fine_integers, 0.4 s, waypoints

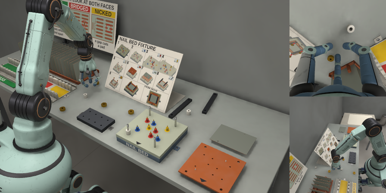R 387 138 58, 0 0 -100, -31 95 0, 31, tips 0 -23 146, 21 12 146, -20 12 146. Base. Camera -471 -911 853, 65 51 -56, 60 -80 -4
38658,13789,5752,-4904,30998,-68,3105,0,-2326,14632,2072,1158,14619,-2048,1170,14599,0,0,0

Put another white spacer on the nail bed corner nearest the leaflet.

33715,12837,6355,-4914,31001,-68,3101,0,-2311,14628,2155,1181,14623,-2094,1155,14621,-1,0,0
